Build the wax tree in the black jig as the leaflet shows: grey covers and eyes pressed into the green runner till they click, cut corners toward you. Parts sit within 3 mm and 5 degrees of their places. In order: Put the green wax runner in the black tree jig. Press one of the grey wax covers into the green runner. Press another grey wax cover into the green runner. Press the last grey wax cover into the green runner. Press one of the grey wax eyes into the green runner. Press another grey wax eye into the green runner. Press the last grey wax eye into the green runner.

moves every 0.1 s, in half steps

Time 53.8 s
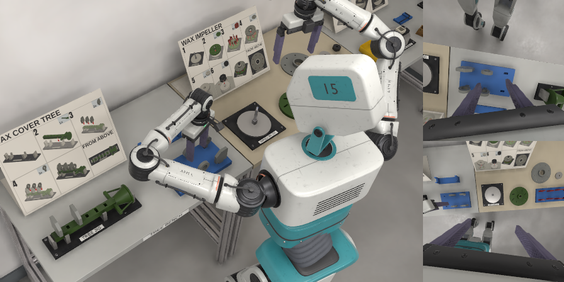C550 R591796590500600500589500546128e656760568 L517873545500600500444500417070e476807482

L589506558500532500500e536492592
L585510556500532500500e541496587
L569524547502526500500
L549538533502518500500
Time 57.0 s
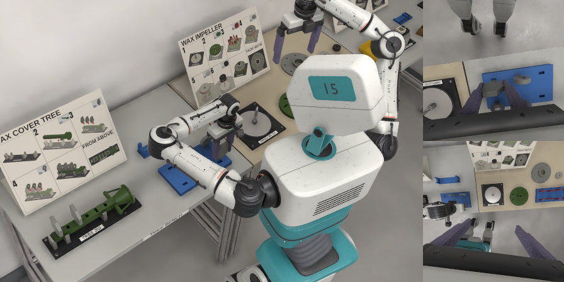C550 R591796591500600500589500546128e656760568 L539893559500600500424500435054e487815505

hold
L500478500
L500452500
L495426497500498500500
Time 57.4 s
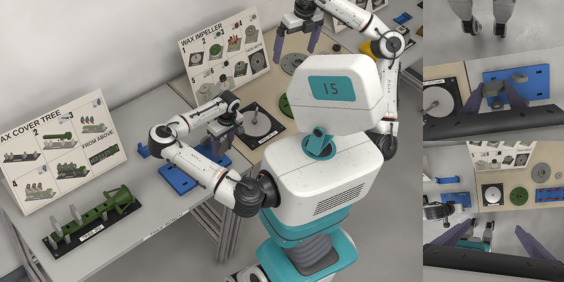C550 R591796591500600500589500546128e656760568 L539887559500600500424500435054e487813505

L486416490500494500500e493456483
L460430475500484500500e478462457
L433456457498472500500e464480432
L417480445498464498500e457496413
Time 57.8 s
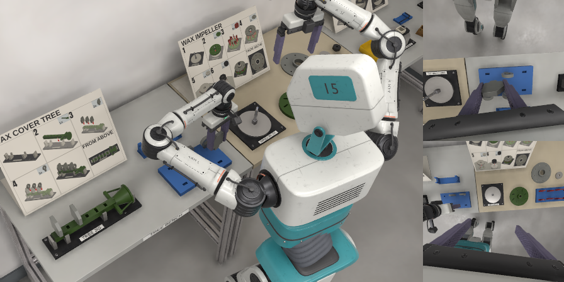C550 R591796591500600500589500546128e656760568 L530873553500600501432500426054e482806496

L411492444498462500500
L409500442498462500500
L409500444500462500500
L409500442500462500500
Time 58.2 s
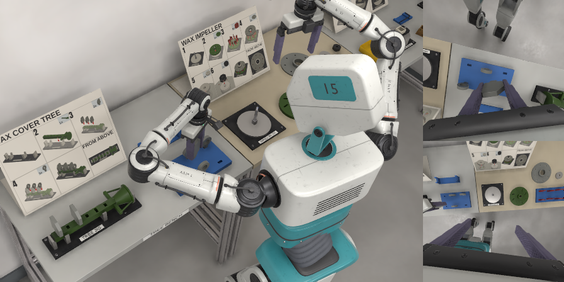C550 R591796591500600500589500546128e656760568 L511872541501600501456501410054e474808475

L411500442498462502500
L411500442498462502500e496504420
L409500444498462500500
L409500444500462500500
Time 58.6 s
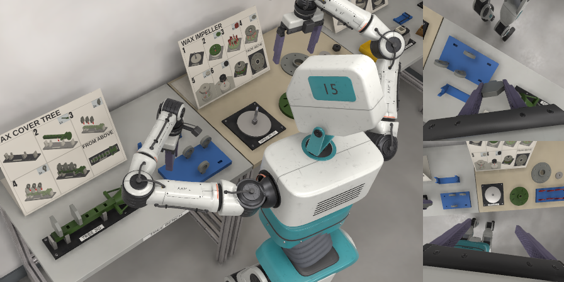C550 R591796591500600500589500546128e656760568 L491872529500600500484501401054e473810456

L411502442498462502500
L411500442498462502500
L409498444500462500500
L409500444500462500500
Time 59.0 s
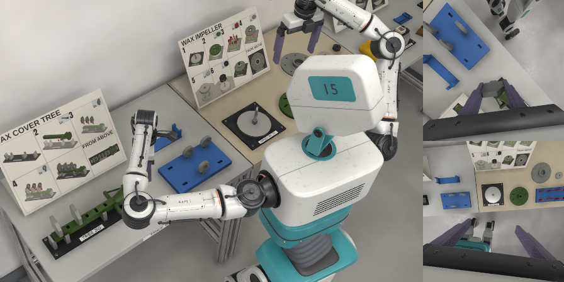C550 R591796591500600500589500546128e656760568 L471872516501600501513500401054e475814442

L409500442498462502500
L411500442498462502500
L411500444500462502500
L409500442500464502500
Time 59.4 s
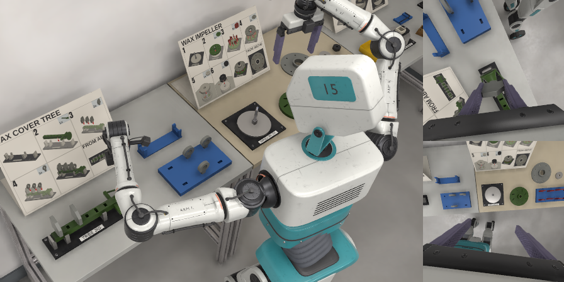C550 R591796591500600500589500546128e656760568 L451872504500600500541500409054e477816434

L411502444500464500500
L420516449498466500500
L433530457498472502500
L458538476498482502500
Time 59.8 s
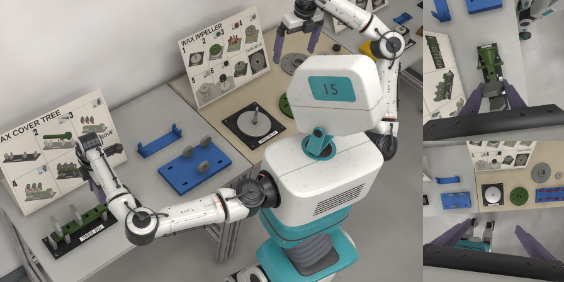C550 R591796591500600500589500546128e656760568 L434876493501600500562499422054e478816432

L483542492
L496538501
L500530502
L502516500
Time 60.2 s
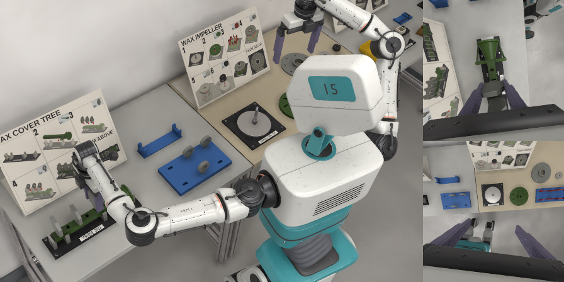C550 R591796591500600500589500546128e656760568 L432884492500600499565499424054e477817433

L502504500
hold
hold
hold
L500504500
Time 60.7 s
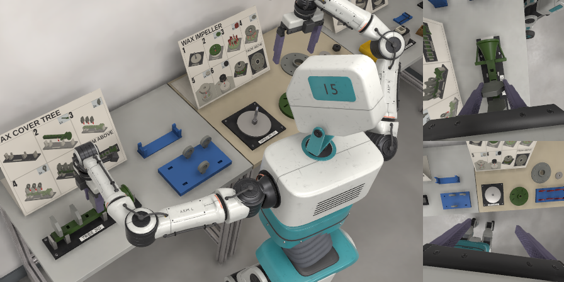C550 R591796591500600500589500546128e656760568 L432884492500600500565500424054e478817432

L500508500
L500512500
L500512502
L500510500500500502500
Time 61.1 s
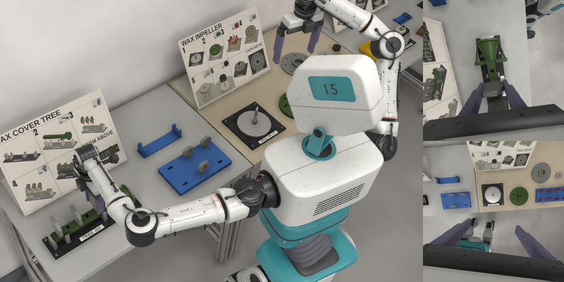C550 R591796591500600500589500546128e656760568 L432886492500600500565500424054e477817432

L500510500
L500510500
hold
L500500500
hold
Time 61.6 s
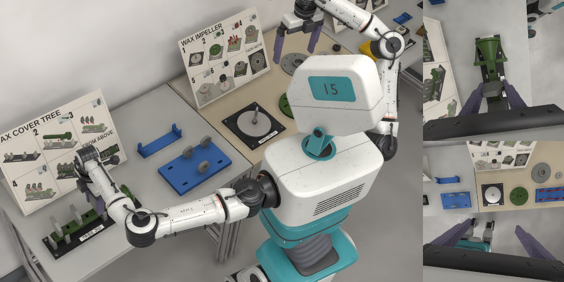C550 R591796591500600500589500546128e656760568 L432888492499600500565500424054e478818432

hold
L500504500
L500506500
L500508500
L500510500
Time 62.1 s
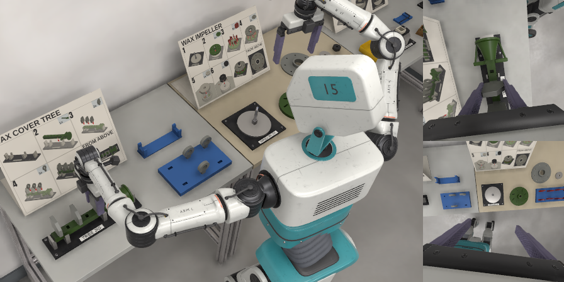C550 R591796590500600500589500546128e656760568 L432889492499600500565500424054e478818432

hold
hold
L500504500
L500500500
L500496500
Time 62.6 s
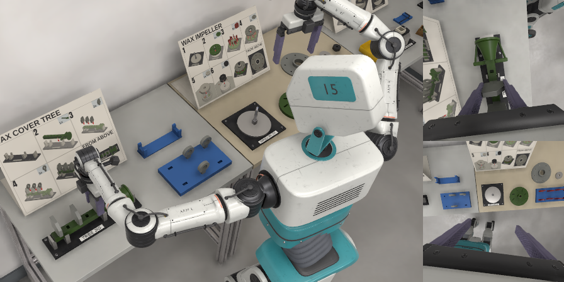C550 R591796591500600500589500546128e656760568 L432889492500600500565500424054e478818432

L500492500
hold
hold
hold
L498500502
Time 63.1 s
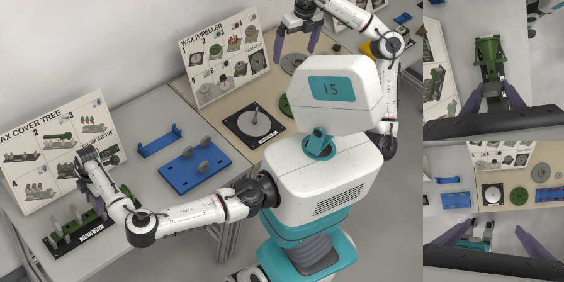C550 R591796591500600500589500546128e656760568 L432888491500600500565500424054e478818432

L500502500500500500516
L500502500
hold
L500500500
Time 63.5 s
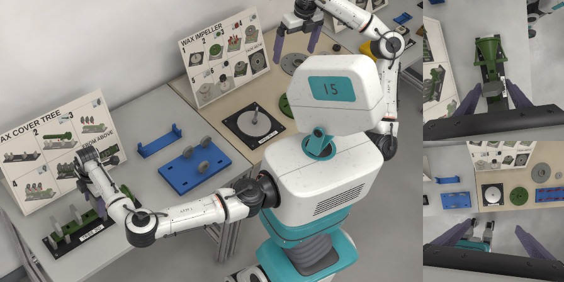C550 R591796591500600500589500546128e656760568 L432888492500600500565500424070e478818432

hold
hold
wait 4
L502478498
L502454498
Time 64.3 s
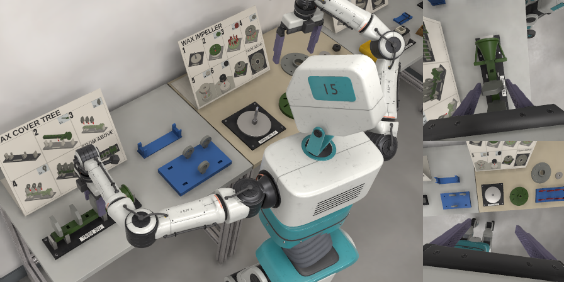C550 R591796591500600500589500546128e656760568 L432885491500600500565500424070e478818432

L500428502
L505418505500496500500
L526428523500484500500
L546450542500472500503
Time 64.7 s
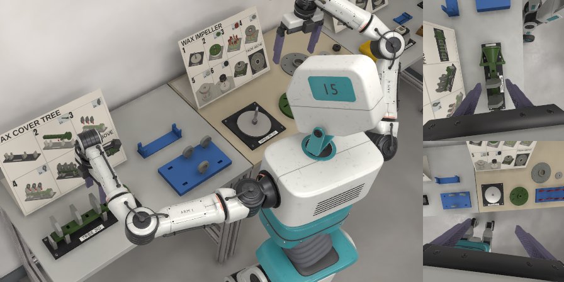C550 R591796590500600500589500546128e656760568 L434871493499600500569501427070e477816433

L558478554500466498500
L561498560500464498500
L563508560500464498500
L563508560500462498503
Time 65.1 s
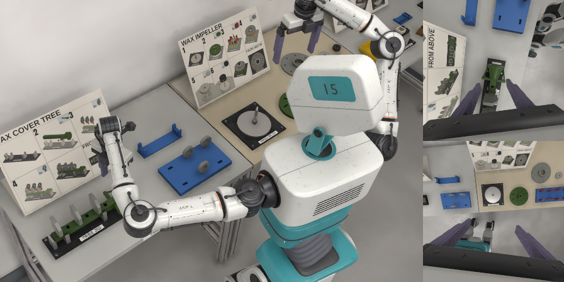C550 R591796591500600500589500546128e656760568 L449869507500600500587500451073e476816438

L563506560500462500495
L563506560502462500500e493492535
L563506560502462498500e492490540
L563506560502462498504e492492544
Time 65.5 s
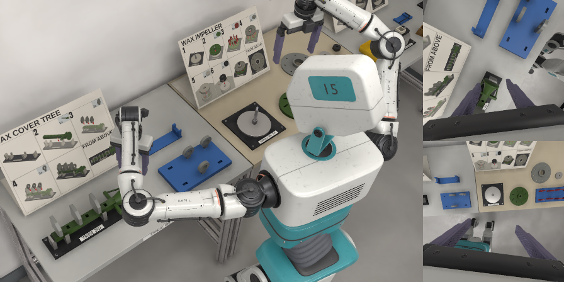C550 R591796590500600500589500546128e656760568 L463870520500600500597500478068e474814446

L563506560500462500500
L563506558500462500500
L563506558502462498500
L563506560502462498500
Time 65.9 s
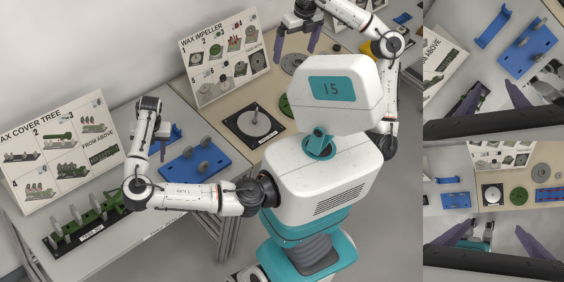C550 R591796591500600500589500546128e656760568 L477872533500600500600500506067e473813457

L563506560502464500500
L563506560500464500503e505488562
Re500502500 L563506558500462498500e507490566
L563504560502462500500e509498565
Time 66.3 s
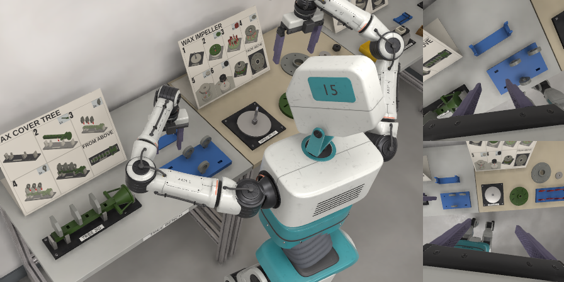C550 R591796591500600500589500546128e655761568 L489873545500600500595501531070e473812472

L563506560502462500495e514496569
L561510558502462500494e518496568
L559516556502464498500e519502562
L554528551502468498504e520506558
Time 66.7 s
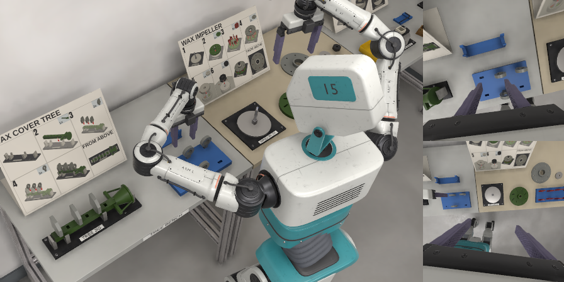C550 R591796591500600500589500546128e656760568 L504876559500600500581500558064e477811487

L537540535500478500500
L519546517500490500500
L507542505502496500500
L500534502
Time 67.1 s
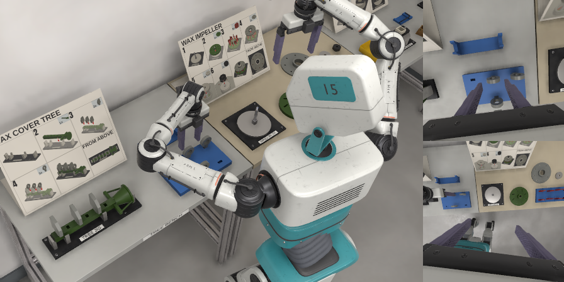C550 R591796591500600500589500546128e656760568 L508885562500600500576500565064e480815493

L500520500
hold
hold
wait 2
L498518500500500500503
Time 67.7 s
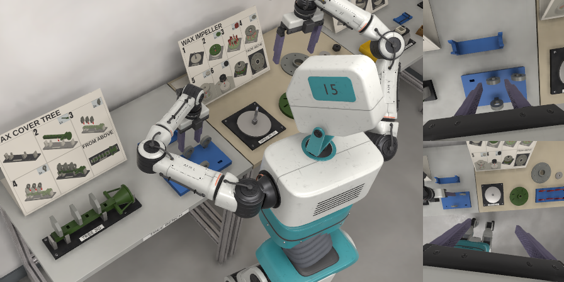C550 R591796590500600500589500546128e656760568 L508887562500600500576500565064e479816493

L498536500500500500497
L498548500
L500550500
L500546500500500500507
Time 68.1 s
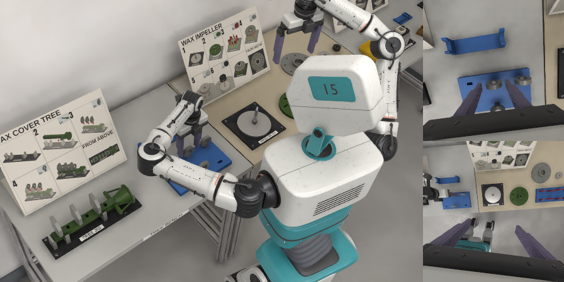C550 R591796591500600500589500546128e656760568 L508895562500600500576500565067e480820493

L500538500
L500522500
hold
L500500500500500500515
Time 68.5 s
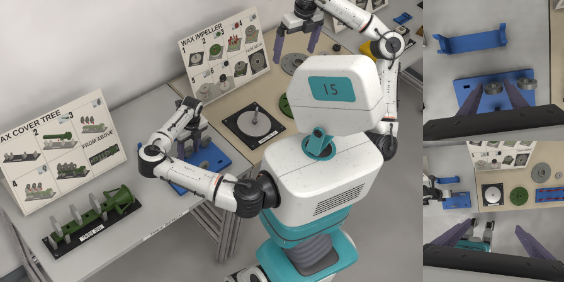C550 R591796591500600500589500546128e656760568 L508901562500600500576500565061e480823493

L500498500500500500460
L500498500500500500460
L500500500500500500460
L498500500500500500460
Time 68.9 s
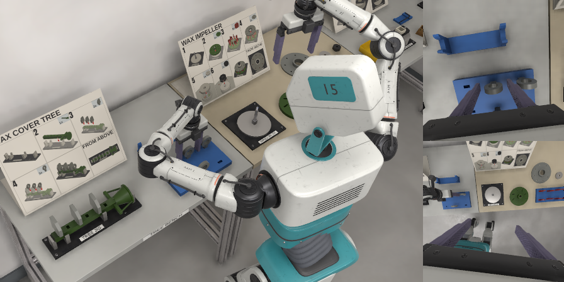C550 R591796591500600500589500546128e656760568 L508901562500600500576500565075e480823493

L500500500500500500460
L500500500500500500460
L500500500500500500490
L500500500500500500490
L500498500500500500490
L500486500
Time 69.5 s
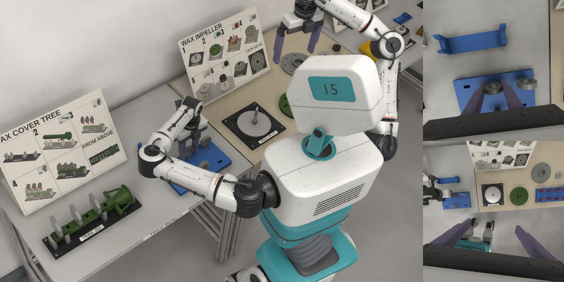C550 R591796591500600500589500546128e656760568 L508901562500600500576500565047e480823493

L500474500
L500466500e497480496
L500466500e500480502
L500478500e500488502
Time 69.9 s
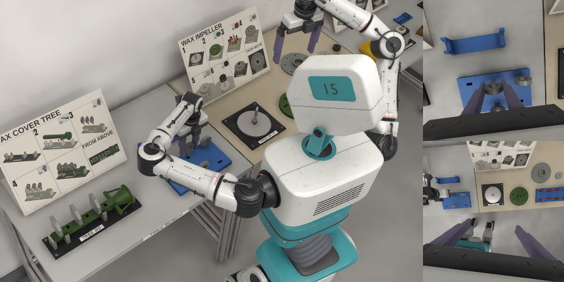C550 R591796590500600500589500546128e656760568 L508894562500600500576500565047e480819493

hold
hold
hold
L500478500
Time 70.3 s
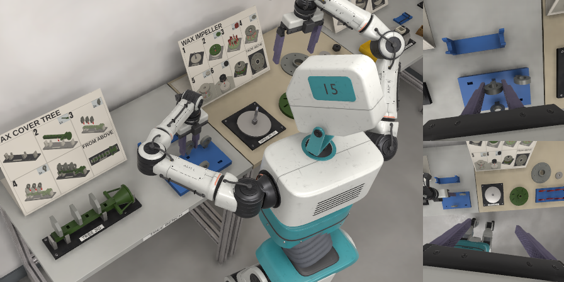C550 R591796591500600500589500546128e656760568 L508894562500600500576500565047e480819493

L500454500
L498428498
L491418491500504500500
L470426472500516500500
